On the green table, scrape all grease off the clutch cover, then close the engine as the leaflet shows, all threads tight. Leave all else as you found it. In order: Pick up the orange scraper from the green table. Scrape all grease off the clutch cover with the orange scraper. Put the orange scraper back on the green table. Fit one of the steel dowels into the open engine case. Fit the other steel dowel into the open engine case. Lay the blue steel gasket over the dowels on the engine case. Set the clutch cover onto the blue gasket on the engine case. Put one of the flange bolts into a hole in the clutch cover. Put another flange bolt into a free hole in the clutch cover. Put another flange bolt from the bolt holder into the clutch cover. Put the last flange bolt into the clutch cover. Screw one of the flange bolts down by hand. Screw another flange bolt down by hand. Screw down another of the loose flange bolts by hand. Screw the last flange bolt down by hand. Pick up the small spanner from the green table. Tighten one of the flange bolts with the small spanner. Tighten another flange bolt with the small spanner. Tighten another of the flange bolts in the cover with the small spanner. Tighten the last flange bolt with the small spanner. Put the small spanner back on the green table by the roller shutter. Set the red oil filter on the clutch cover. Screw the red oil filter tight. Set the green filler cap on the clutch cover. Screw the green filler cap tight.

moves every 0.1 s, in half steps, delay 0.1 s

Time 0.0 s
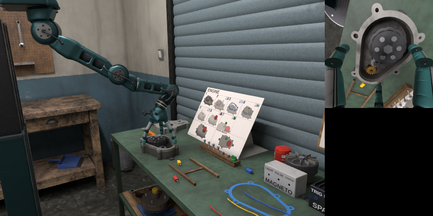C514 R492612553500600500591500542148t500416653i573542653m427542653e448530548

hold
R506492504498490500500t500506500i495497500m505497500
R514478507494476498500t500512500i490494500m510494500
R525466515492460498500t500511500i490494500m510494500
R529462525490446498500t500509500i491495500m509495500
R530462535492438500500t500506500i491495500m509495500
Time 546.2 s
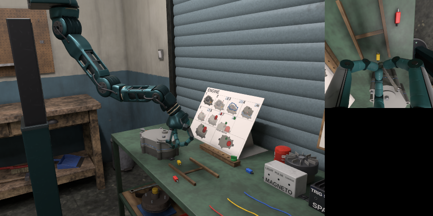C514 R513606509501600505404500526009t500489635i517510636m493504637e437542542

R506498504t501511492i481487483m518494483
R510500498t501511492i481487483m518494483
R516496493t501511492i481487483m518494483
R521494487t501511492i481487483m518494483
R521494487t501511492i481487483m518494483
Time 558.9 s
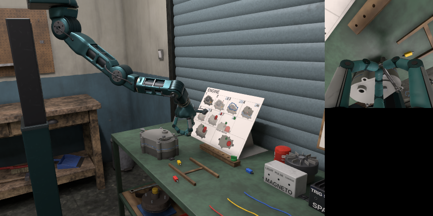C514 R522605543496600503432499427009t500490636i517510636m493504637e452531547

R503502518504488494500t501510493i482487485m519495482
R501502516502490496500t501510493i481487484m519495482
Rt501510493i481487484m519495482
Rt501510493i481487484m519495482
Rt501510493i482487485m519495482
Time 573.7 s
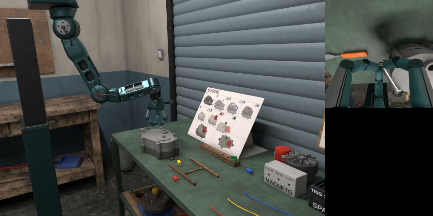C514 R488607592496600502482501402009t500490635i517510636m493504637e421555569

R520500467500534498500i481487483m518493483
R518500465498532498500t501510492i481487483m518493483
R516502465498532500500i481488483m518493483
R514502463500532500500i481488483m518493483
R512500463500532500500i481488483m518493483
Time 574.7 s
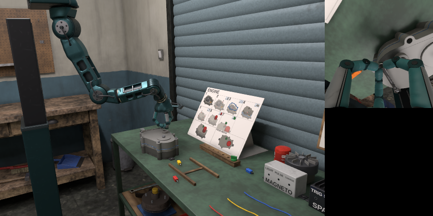C514 R498606577498600503429501429009t500490635i517510636m493504637e421555565

Rt501510493i481487483m518494484
Rt501510493i481487483m518494484
R492498502500496500500t501510493i481487483m518494484
R488498509500494500500t501510493i481487483m518494484
R494500510t501510493i481487482m518494484
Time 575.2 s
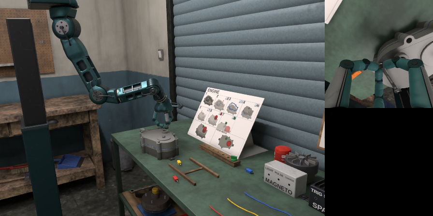C514 R498606577499600503430501428009t500490635i517510636m493504637e420555565

R502500510t501510493i481487482m518494484
R511498511t501510493i481487482m518494484
R517496511t501510493i481487482m518494484
R517496511t501507495i485489486m514496488
R513494511500496500500t501506496i486490488m513497490
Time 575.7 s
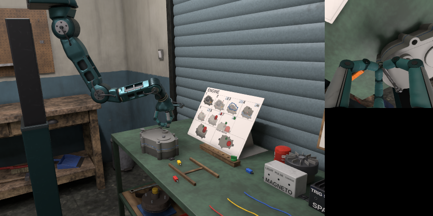C514 R500606580498600503431501427009t500490636i517510636m493504637e423554566

R497496526500480500500t501506496i485489487m513497490
R480498543500464500500t501506496i484489486m513497489
R470498548500456500500t501506496i484489486m513497489
R464498546502454500500t501506496i484489486m513497489
R462500544502454502500t501506496i485489486m513497489
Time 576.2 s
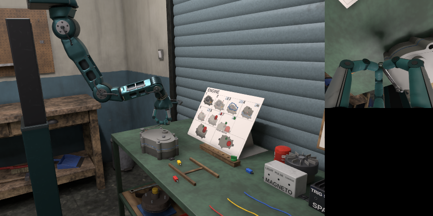C514 R496605589498600502453501412009t500490635i517510636m493504637e424554568

R460502540500454502500t501506496i485489486m513497489
R458500534500454502500t501506496i485489486m513497489
R454500532500454502500t501506496i485489487m513497489
R451500528500454500500t501506496i485489487m513497489
R447500525500454500500t501506496i485489487m513497489
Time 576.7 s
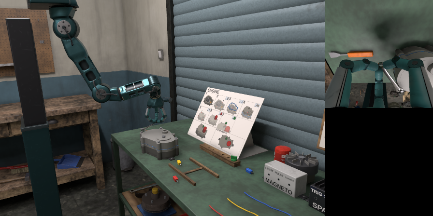C514 R485605599497600501495501400009t500490635i517510635m493504637e421555571

R445500519500456502500t501506496i485489487m513497489
R449498515500458502500t501507495i484488486m514497488
R468500508500474502500t501506496i485489487m513497489
Rt501506496i485488487m513497489
R500500500t501506496i485488487m514497489
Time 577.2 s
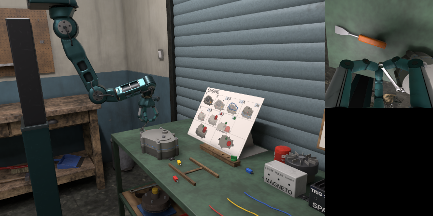C514 R473605603496600500528501404009t500490635i517510635m492504637e416557572

Rt501506496i485488487m514497489
R500500500500500500500t501506496i485488487m514497489
Rt501506496i485488487m514497489
Rt501506496i485488487m514497489
Rt501506496i485488487m514498489
R502500500500502500500t501506496i485488487m514498489
R512500499500508500500t501506496i485488487m514498489
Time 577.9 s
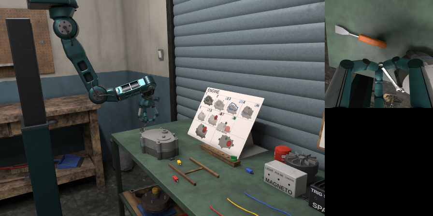C514 R473605603496600500527501404009t500490635i517510635m493504637e417556572

R522500499500516500500t501506496i485488487m514498489
R528500499500520500500t501506496i485488487m514498489
R528502499498522500500t501506496i485488487m514498489
R532500494498526500500t501506496i485488487m514498489
R537500488500532500500t501506496i485488487m514498489
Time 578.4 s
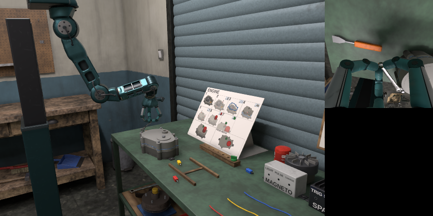C514 R479606603496600500514501401009t500490635i517510635m493504637e419555572

R541500482500536500500t501506496i485488487m514498489
R539500478500536500500t501506496i485488487m514498489
R539498476500536498500t501506496i485488487m514498489
R535498474500534498500t501506496i485488488m514498489
R533500472500534500500t501506496i485488488m514498489
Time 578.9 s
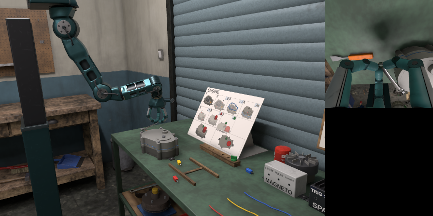C514 R489606598495600501482501402009t500490635i517510635m493504637e423554571

R533500470500536500500t501506496i485488488m514498489
R531500468500536498500t501506496i485488488m514498489
R527498469500532498500t501506496i485488487m514498488
R515498479500520500500t501506496i485488487m514498488
R506500494t501506496i485488488m514498489
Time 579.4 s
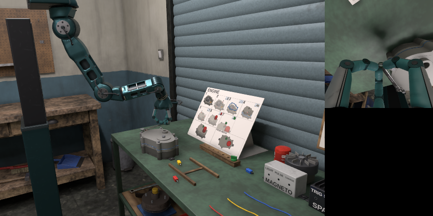C514 R497606590496600503451501413009t500490635i517510636m493504637e425553569

Rt501506496i485488488m514498489
Rt501506496i485488488m514498489
Rt501506496i485488488m514498489
Rt501506496i485488488m514498489
Rt501506496i485488488m514498489
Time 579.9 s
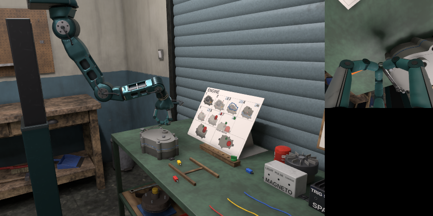C514 R498606589496600503449501414009t500490635i517510636m493504637e425553568

Rt501506496i485488488m514498489
R498498502498498500500t501506496i485488488m514498489
R489500511498488500500t501506496i485488488m514498489
R477500521500476498500t501506496i485488488m514498489
R473500527500470498500t501506496i485488488m514498489
R471500527500470500500t501506496i485488488m514498489
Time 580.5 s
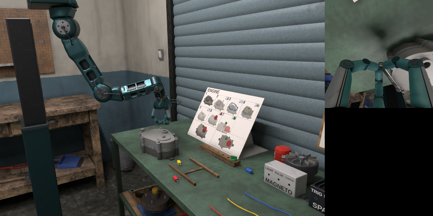C514 R495606592497600502459501409009t500490635i517510636m492504637e424554569

R471500527500470502500t501506496i485488488m514498489
R469500526500468502500t501506496i485488488m514498489
R469500522500468500500t501506496i485488487m514498488
R467500522500468500500t501506496i485488487m514498488
R467498520500470502500t501506496i485487488m514498488
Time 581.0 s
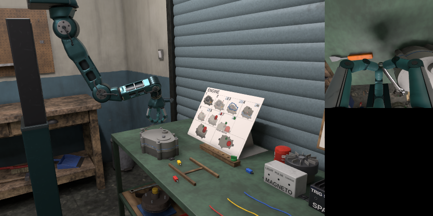C514 R487606599497600501487500401009t500490635i517510635m492504637e422555571

R465500518500470502500t501506496i485487488m514498488
R463500514500470502500t501506496i485487488m514498488
R463500512500468500500t501506496i485487487m514498488
R464500510500468500500t501506496i485487487m515498488
R464500508500472502500t501506496i485487488m515499488
